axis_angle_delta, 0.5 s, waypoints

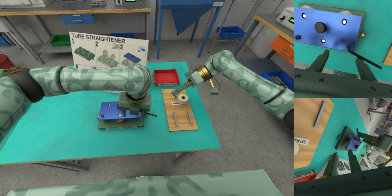R 457 -155 140, -18 77 -61, -63 39 68, 26. L 376 34 109, 1 14 -99, -9 -99 -14, 70. Base. Head -4 54. Camera 136 -6 554, 59 -4 -81, -7 -100 0

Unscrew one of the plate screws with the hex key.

right position: 0.3 -0.3 0.0; rotation: -0.20 -0.69 0.69 21.7
left position: 5.5 4.1 0.1; rotation: -0.06 -0.05 -1.00 2.2; gripper: 7.0
base: 0.0 0.0 0.0
